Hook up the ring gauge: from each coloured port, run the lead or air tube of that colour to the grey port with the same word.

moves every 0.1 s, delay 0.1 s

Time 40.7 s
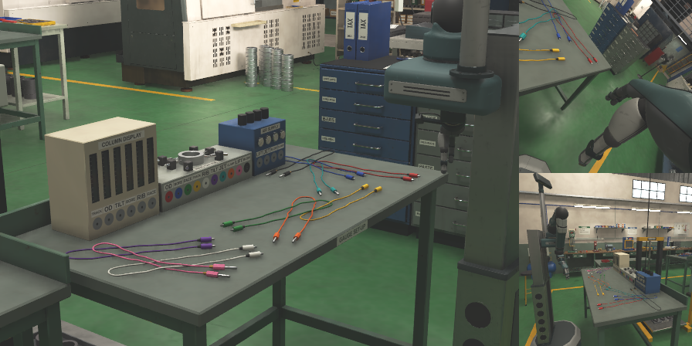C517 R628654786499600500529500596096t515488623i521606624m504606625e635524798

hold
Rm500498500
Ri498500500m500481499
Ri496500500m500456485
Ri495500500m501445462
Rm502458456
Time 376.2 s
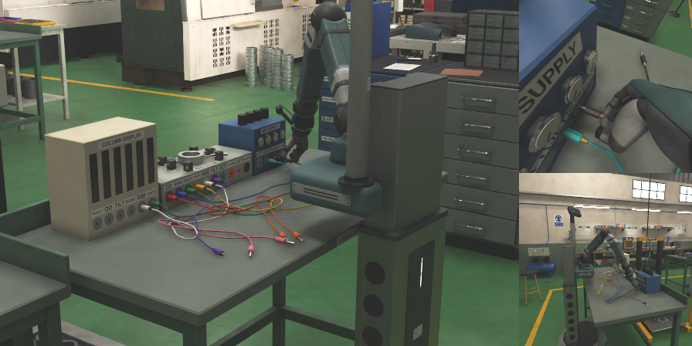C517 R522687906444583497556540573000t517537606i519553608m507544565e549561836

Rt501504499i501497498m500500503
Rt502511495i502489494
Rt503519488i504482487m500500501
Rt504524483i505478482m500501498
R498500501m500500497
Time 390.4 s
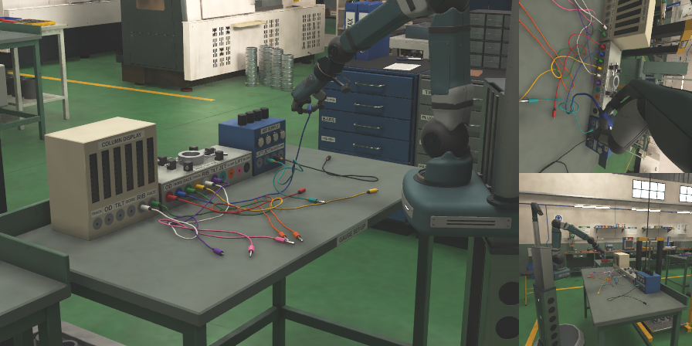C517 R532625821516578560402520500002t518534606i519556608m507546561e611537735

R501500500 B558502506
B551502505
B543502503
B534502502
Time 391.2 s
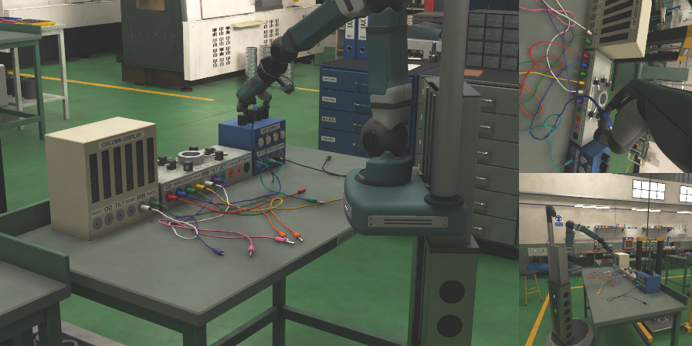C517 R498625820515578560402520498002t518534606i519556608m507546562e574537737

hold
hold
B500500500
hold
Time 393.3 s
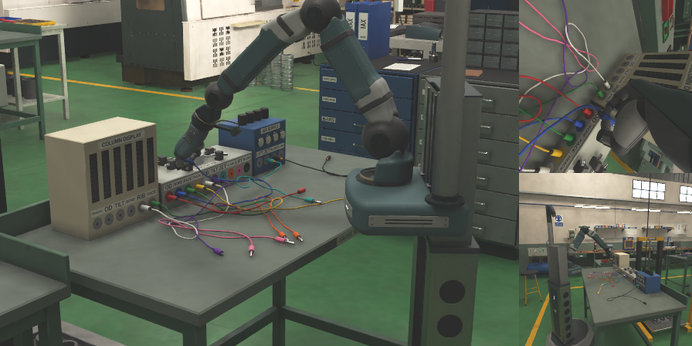C517 R449658794492574566426540446000t514535605i519555607m507546562e536550751

R469525464501487497500
R470525463501487497500
R471525463502488497500
R473526465502488497500
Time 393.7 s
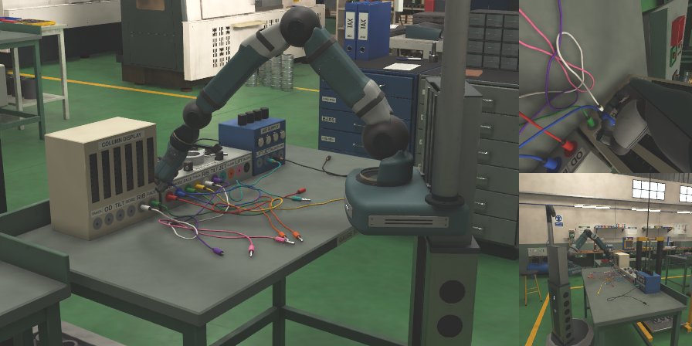C517 R435669779483573566440545434000t514535605i519555607m507546562e523558748

R475527471502490497500
R478527486501494498500
R481526500
R483519507501499500500t507519490
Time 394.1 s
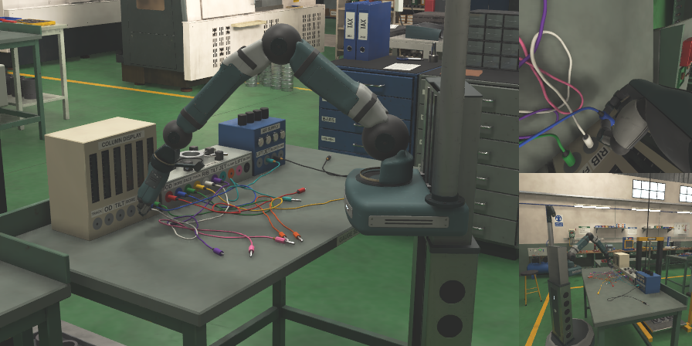C517 R424680769477573565452550428000t514535605i519555608m507546562e512568745

R485510509
R491504506
hold
Rt507518492i505478481
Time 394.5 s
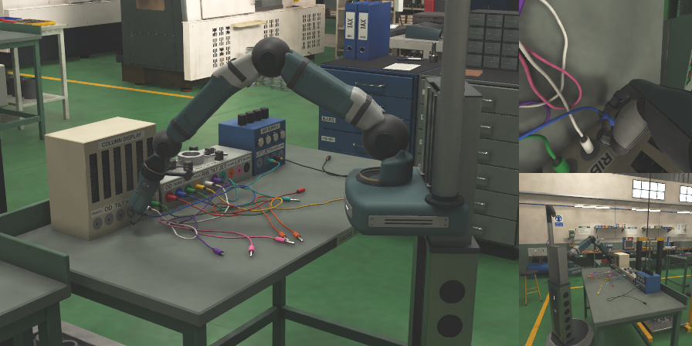C517 R418686772477572565453550428000t514535605i519555607m507546562e507575747

Rt507514494i504481484m500500499
Rt506510497i503484487m500500498
Rt506505499i503487490m500500499
Rt504506498
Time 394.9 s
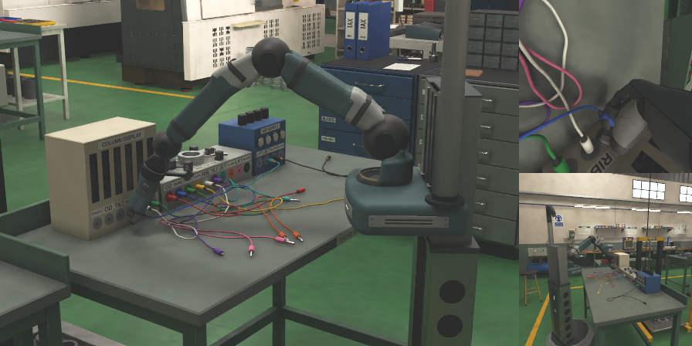C517 R418686772477572565453550428001t515534606i519555608m507546561e507575747

Rt503507497m500500501
hold
hold
hold
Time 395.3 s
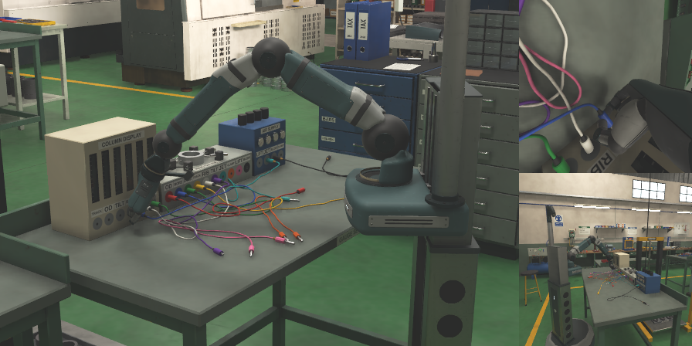C517 R418686772477572565453550428002t518533607i519555607m507546561e507575747

R499500501497504496500
R499500501495507492500
R498500502494509490500
R498500502494511489500t502511494i504485488m500500501
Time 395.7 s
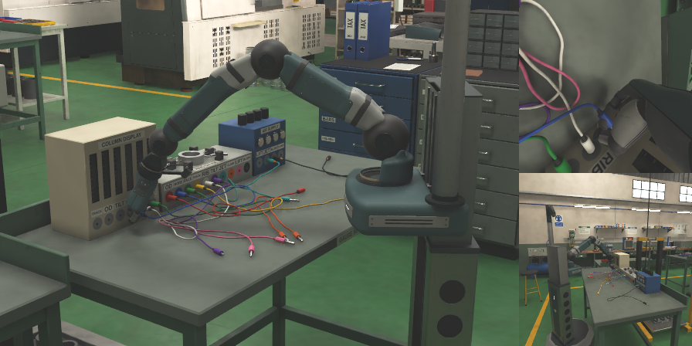C517 R418686772484575564452551428003t518533607i519555607m507546562e506577747

R498500502494511489500t502514493i504483487
R499500501496508491500t502516491i505482485
R499500500498505495500t502519490i505480483
R500500500499502498500t503521488i506479481
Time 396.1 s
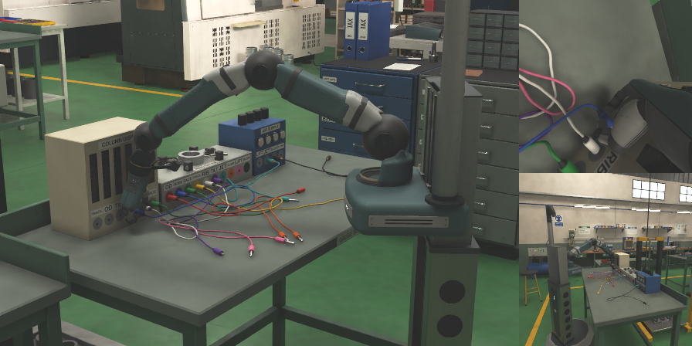C517 R419686773505581558450552431002t518533607i519555607m507546562e503584749

Rt503522488i506478480
Rt502518490i505480483
Rt502514493i504483486m500500498
Rt501510496i503486489
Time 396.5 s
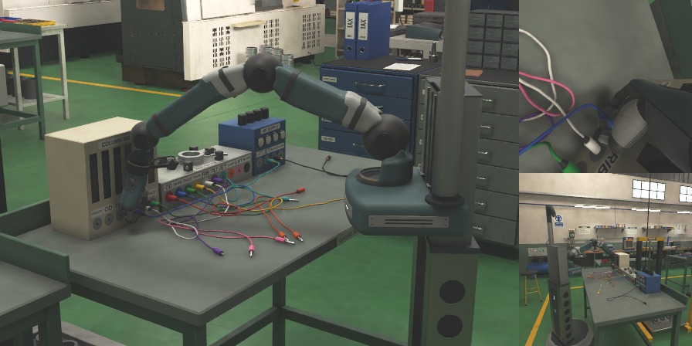C517 R419686773508582557449553432002t518533606i519555607m507546562e502585749

R499499500t501507497i503487490m500500499
Rm500500501
hold
hold
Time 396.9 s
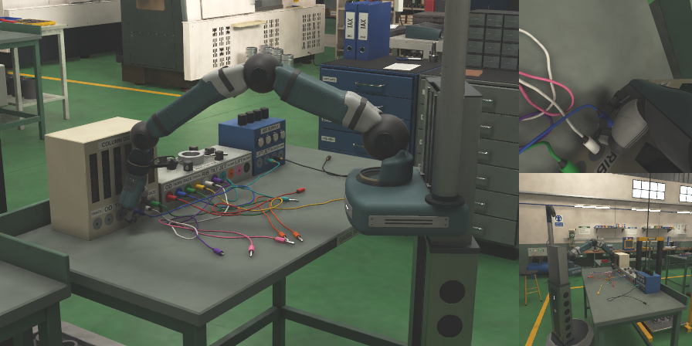C517 R418686773508582557449553432002t517533607i519555607m507546561e502585749

hold
hold
R498502501
R497503503
R496502504
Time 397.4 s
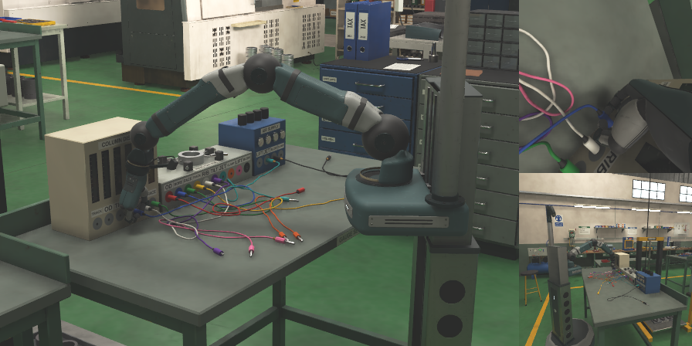C517 R418686773508581557449553432002t517533607i519555607m507546562e502585749

R495501504
hold
R498499501t501511495i503486489
Rt501514493i504484487
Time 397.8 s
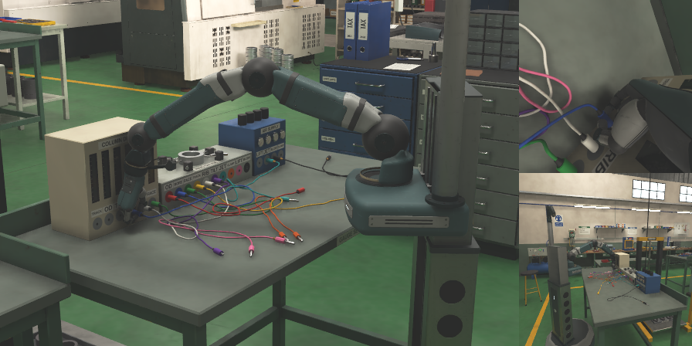C517 R417687774508581558450553432002t518533607i519555607m507546562e501588749

Rt502516491i505482485
Rt502519489i505480483
Rt503521488i506478481
Rt503522488i506478480
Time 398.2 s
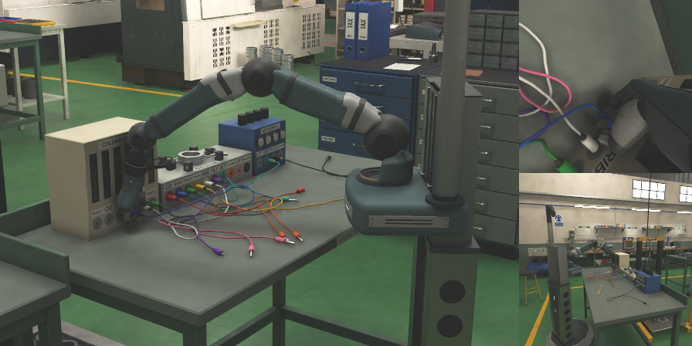C517 R417687774508581558450553432002t518533607i519555607m507546562e501588749

hold
hold
R496498502499501497500
R494497504499502495500
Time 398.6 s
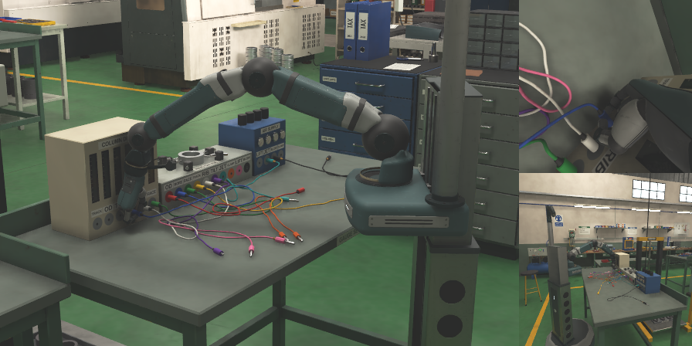C517 R417687774508581557450553432002t518534606i519555607m507546562e501588749

R493497506499502495500
R500500500500500499500t503523485i505479484
hold
hold
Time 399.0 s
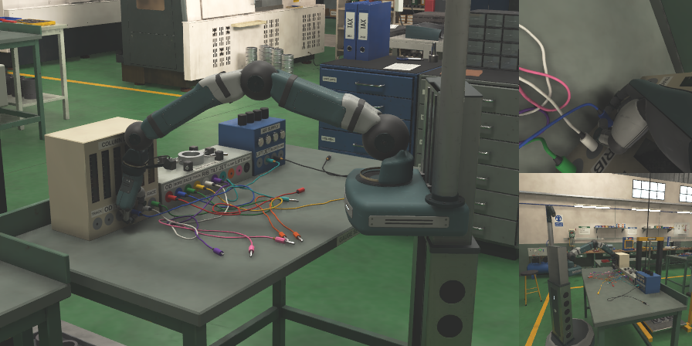C517 R417687774511582557451554432001t518534606i519555607m507546562e500590750

R499500500
hold
hold
R499500500500500498500
R499499500499499495500
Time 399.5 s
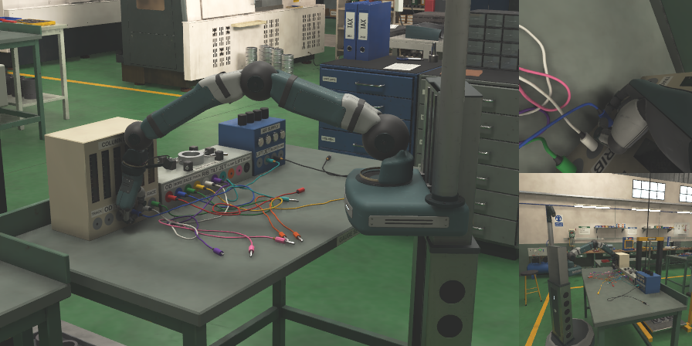C517 R417687774511582557451554432001t518535606i519555608m507546562e500590750

R499499500500497497500
R498499500501496501500
R499500500502496504500
R499499500503495507500
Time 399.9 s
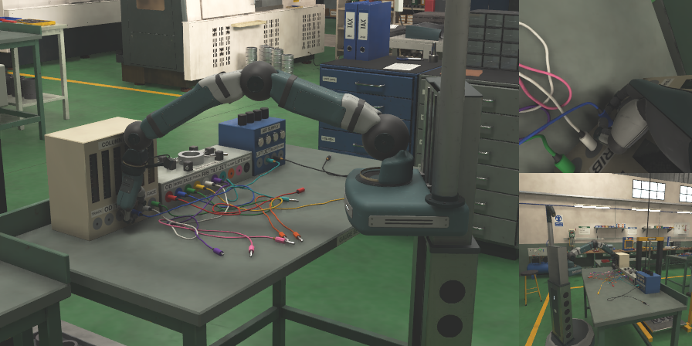C517 R417687774509581558454555430001t518535606i519555608m507546562e500590750

R499499500503494507500
R498499500503495508500t502521486i505478482
R498499500503496507500
R498498500503496506500
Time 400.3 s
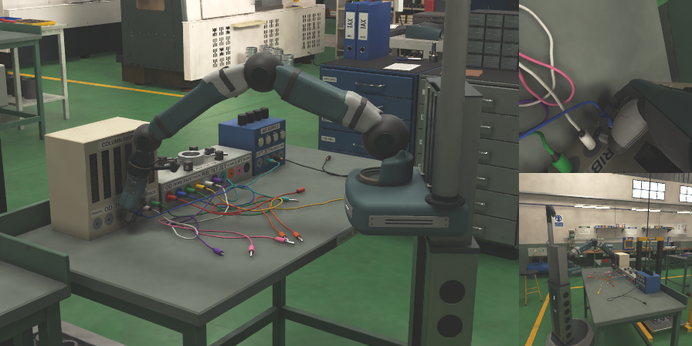C517 R416687775496579561453553429001t518535606i519555608m507546562e503584749

R498498499502497504500
hold
hold
R497496500500499499500
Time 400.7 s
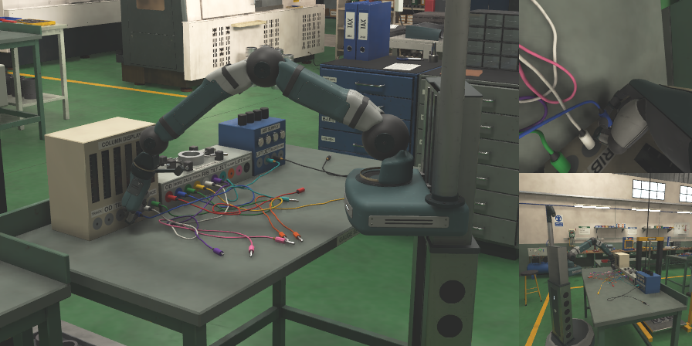C517 R416687775489577563453552429001t518535606i519555608m507546562e504581749

R497495499501497498500
hold
R497496500500499500500
R497496500500500500500
